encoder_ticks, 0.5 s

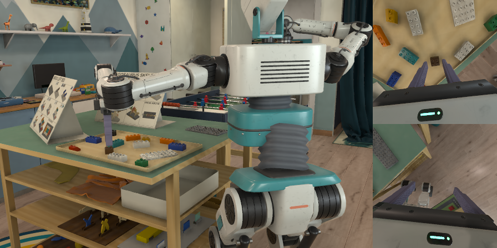R joints 127 52 -99 114 -62 99 -116, 369 -218 232, 0 0 -100, -2 -100 0, 128. L joints 109 118 -101 114 -96 99 -91, 224 565 53, 0 0 -100, -100 -6 0, 48. Torso joints 250. Base. Camera -1087 533 394, 96 -20 -22, -21 -98 -2
3488,2639,921,3348,1348,3172,729,128,3293,3396,894,3343,954,3172,1017,48,250,0,0,2048

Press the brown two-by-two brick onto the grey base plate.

3487,2639,921,3348,1348,3172,729,128,3274,3402,849,3340,935,3111,1014,19,250,0,0,2048
